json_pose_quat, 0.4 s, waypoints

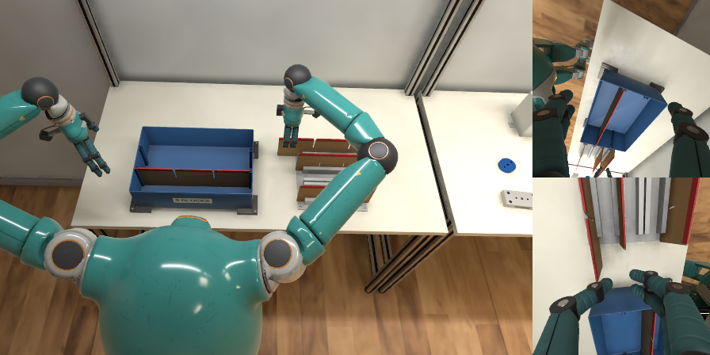R 483 -270 168, -10 1 -100, -100 0 10, 23, tips 0 -21 145, 12 19 147, -12 20 146. L 360 259 260, 7 -20 -98, 94 34 0, 126, tips 0 75 145, 12 -74 147, -12 -74 147. Base. Camera -249 -166 1150, 51 -3 -86, 1 -100 4
{"right": {"position": [0.483, -0.270, 0.168], "rotation": [0.029, 0.706, -0.707, -0.038], "gripper": 0.023, "thumb": [0.000, -0.021, 0.145], "index": [0.012, 0.019, 0.147], "middle": [-0.012, 0.020, 0.146]}, "left": {"position": [0.360, 0.259, 0.260], "rotation": [0.087, 0.570, 0.815, -0.061], "gripper": 0.126, "thumb": [0.000, 0.075, 0.145], "index": [0.012, -0.074, 0.147], "middle": [-0.012, -0.074, 0.147]}, "base": [0.000, 0.000, 0.000]}

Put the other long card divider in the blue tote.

{"right": {"position": [0.528, -0.427, 0.166], "rotation": [0.030, 0.706, -0.707, -0.032], "thumb": [0.000, -0.020, 0.145], "index": [0.012, 0.020, 0.147], "middle": [-0.012, 0.020, 0.147]}}
